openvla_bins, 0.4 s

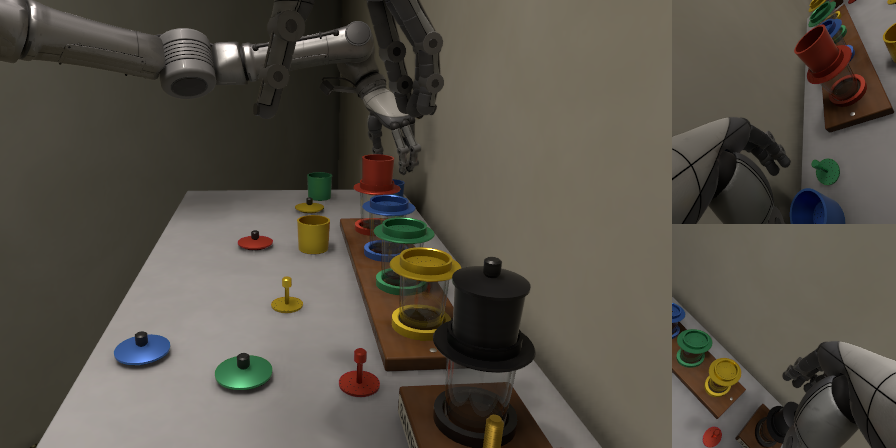R 4 -100 442, -2 95 32, 96 -8 28, 104, tips 9 -10 133, 25 112 135, 7 113 135, -11 113 131. L 116 -128 1144, 12 90 41, -59 -27 76, 66, tips 12 -9 134, 26 -92 135, 7 -92 135, -11 -44 71. Camera 344, 2 -95 -32

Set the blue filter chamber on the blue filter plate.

128 128 128 128 128 128 255 128 128 128 128 128 128 128 128 128 128 128 128 129 141 140 129 127 125 164 128 128 128 128 128 128 128 128 128 128 128 128
